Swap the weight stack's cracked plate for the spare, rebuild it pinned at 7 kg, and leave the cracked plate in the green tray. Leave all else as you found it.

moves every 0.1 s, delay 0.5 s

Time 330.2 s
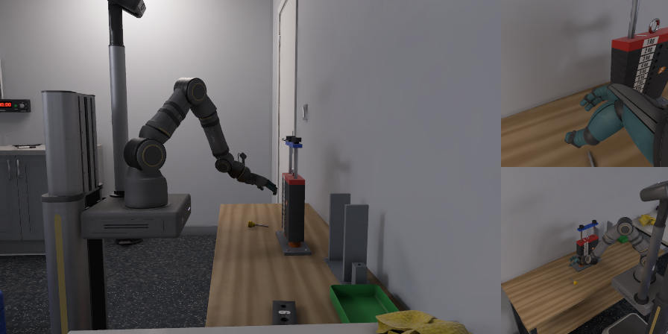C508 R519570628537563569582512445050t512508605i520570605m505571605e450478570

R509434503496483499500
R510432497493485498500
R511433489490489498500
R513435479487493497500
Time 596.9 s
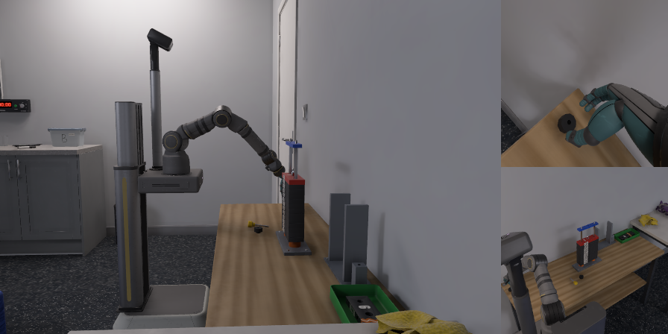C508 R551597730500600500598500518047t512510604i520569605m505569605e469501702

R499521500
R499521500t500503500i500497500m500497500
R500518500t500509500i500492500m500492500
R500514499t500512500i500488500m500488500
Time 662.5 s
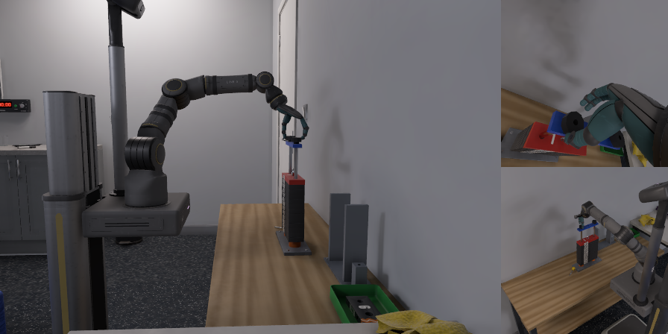C508 R541518589500600500594500465056t511503604i520571606m506571605e439482588

R472500483t499499500e471484490
R487501477
R495501478t499498500i499494500m499493499
R515500486i498490500
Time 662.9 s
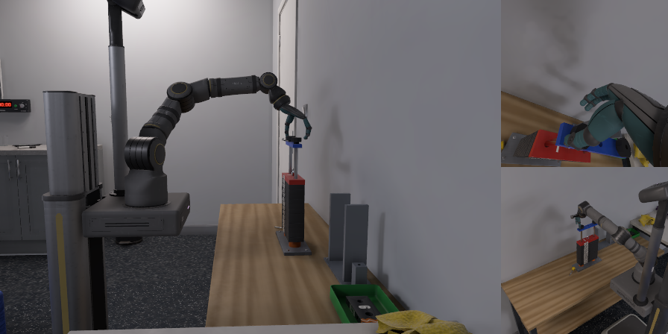C508 R540518594500600500594500465050t513508605i520571606m506571605e435482590

R534499497i499491500m500499500
R538500507i500498500
R528501513i500501500
R515500517i500502500
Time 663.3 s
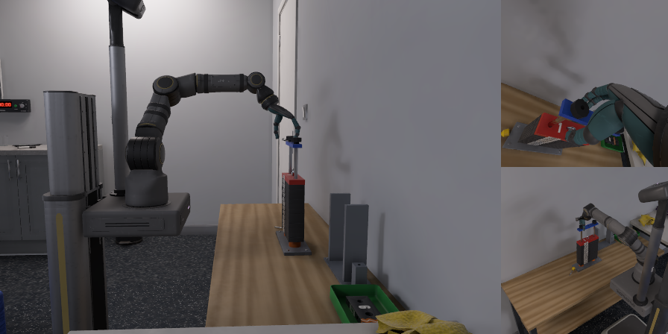C508 R531518589501600501594499466053t513509605i522578605m506572605e427477587

R507500519t505507500
R486500514t508510501
R466500505t507510500
R461499492t501502500
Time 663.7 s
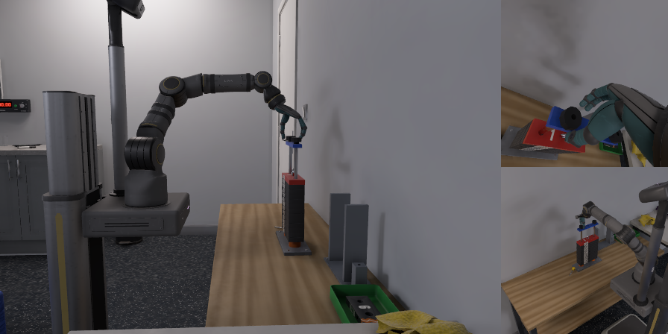C508 R540518588500600500594500465053t510504604i520569605m506570605e438481587

R474500484t499499500
R498500485
R512500488m498492499
R514500493i497495500m498492499
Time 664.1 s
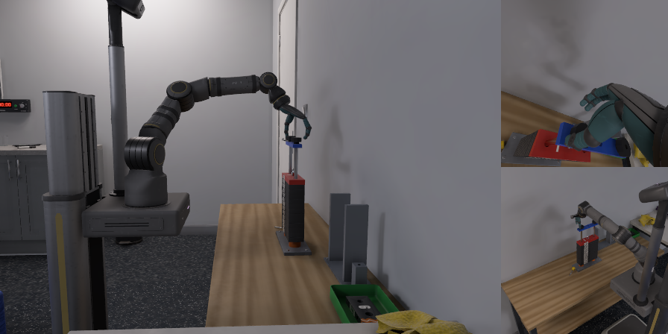C508 R538518594500600500594500465048t514509604i520570605m506570605e435481589

R510500498m499498500
hold
Ri500501500m500501500
Ri500501500
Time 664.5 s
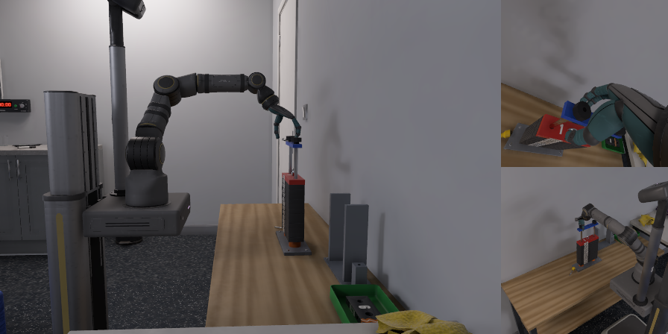C508 R533518591501600501594500466053t513509604i522574605m506574605e431479587

Rt499503500i500497500m500497500
Rt500508500i500491500m500491500
Rt500512500i500488500m500488500
Rt500511500i500488500m500488500
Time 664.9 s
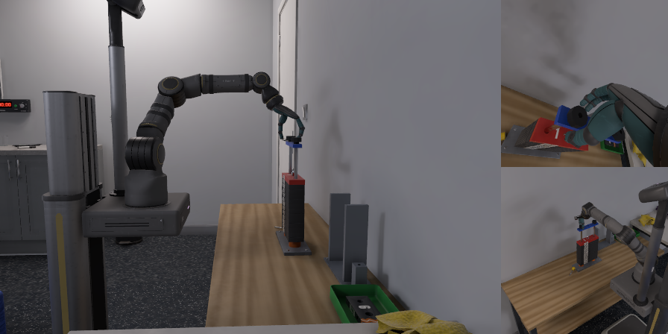C508 R536518590500600500594500465049t513508604i520570605m505570605e433480588

Rt500511500i500488500m500488500
Rt500510500i500502500m500501500
Rt500508498i499495498m500497498
Rt501518494i498490497m500492496
Rt502524490i498484495m500486494
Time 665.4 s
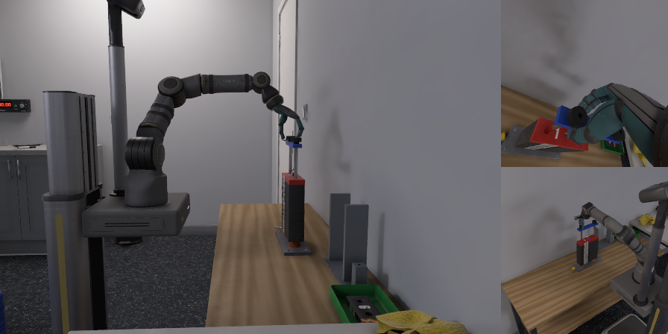C508 R536518590500600500594500465031t513517605i520561605m505560605e433480588

Rm500487495
Rt503525491i498483496m500486495
hold
hold
